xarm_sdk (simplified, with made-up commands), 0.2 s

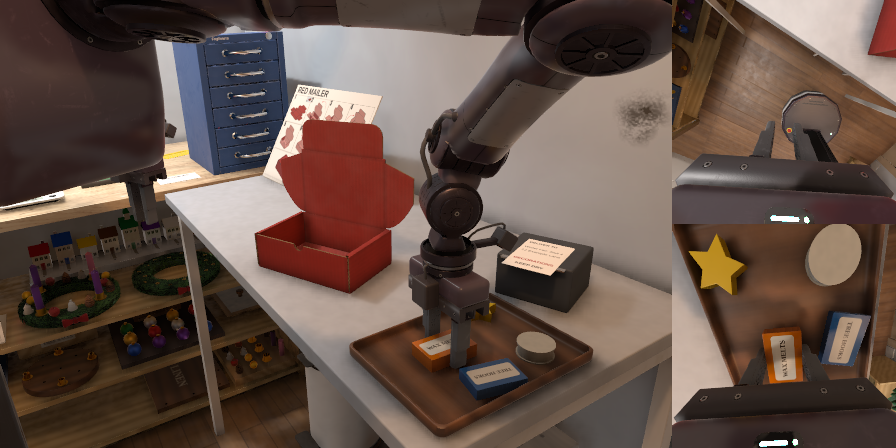R 364 -323 19, 0 0 -100, -47 -88 0, 47. L 326 267 120, 0 0 -100, 0 -100 0, 25. Base. Camera -201 -569 441, 75 56 -36, 58 -81 -5
right.set_servo_cartesian([363.8, -322.7, 18.9, -180.0, 0.2, -28.2])
right.set_gripper_position(360)
left.set_servo_cartesian([325.5, 266.6, 120.0, -179.9, -0.2, -0.1])
left.set_gripper_position(195)
base.move(0.0, 0.0, 0.0)

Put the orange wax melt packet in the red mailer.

right.set_servo_cartesian([367.4, -317.3, 51.1, -179.6, 0.0, -27.7])
right.set_gripper_position(326)
left.set_servo_cartesian([325.3, 266.7, 120.0, -179.9, -0.2, -0.1])
base.move(0.0, -0.1, 0.0)
